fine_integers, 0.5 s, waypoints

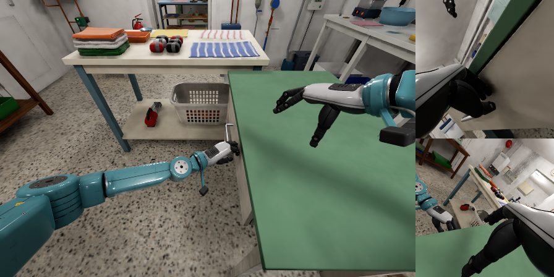R 506 -209 968, 21 15 -97, 79 55 26, 96, tips 15 -12 123, 21 102 126, 4 106 126. L 587 -95 739, 39 -57 -72, -40 60 -70, 15, tips 15 -32 125, 21 -62 126, 4 -62 125. Base. Head 0 46. Camera 214 1 1217, 70 0 -72, 0 -100 0
50561,-20930,96766,13883,26569,3482,9600,1491,-1220,12300,2096,10164,12550,410,10602,12572,58658,-9456,73918,-7974,26027,-10511,1488,1519,-3204,12456,2120,-6152,12580,416,-6230,12527,0,0,0,16,8004

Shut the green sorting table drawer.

50552,-20957,96754,13883,26570,3486,9600,1527,-1167,12343,2114,10583,12367,416,10624,12569,58232,-5718,74807,-7925,26151,-10560,7900,1515,32,12472,2137,-9954,12417,412,-9353,12537,1,11,0,-8,7995
